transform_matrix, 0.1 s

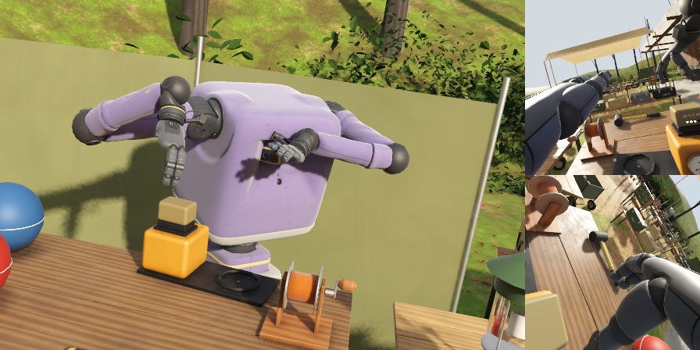R 414 -490 258, -4 -17 -98, 95 -32 2, 83, tips 17 -11 104, 26 92 106, 7 92 106. L 381 -177 238, 14 -72 -68, -74 38 -55, 27, tips 51 -88 63, 26 -130 84, 7 -130 84. Camera 1522 -1033 617, -78 57 -27, 56 82 12
right matrix: 0.321 0.946 -0.039 0.414 0.931 -0.322 -0.173 -0.490 -0.176 0.020 -0.984 0.258; gripper: 0.083; thumb: 0.017 -0.011 0.104; index: 0.026 0.092 0.106; middle: 0.007 0.092 0.106
left matrix: -0.653 -0.744 0.139 0.381 -0.583 0.378 -0.719 -0.177 0.483 -0.551 -0.681 0.238; gripper: 0.027; thumb: 0.051 -0.088 0.063; index: 0.026 -0.130 0.084; middle: 0.007 -0.130 0.084

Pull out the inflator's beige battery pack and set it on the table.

right matrix: 0.445 0.889 -0.107 0.415 0.863 -0.458 -0.213 -0.473 -0.238 0.002 -0.971 0.275; index: 0.026 0.092 0.107; middle: 0.007 0.092 0.107
left matrix: -0.740 -0.661 0.126 0.367 -0.565 0.509 -0.649 -0.202 0.365 -0.552 -0.750 0.210; index: 0.026 -0.130 0.085; middle: 0.007 -0.130 0.085
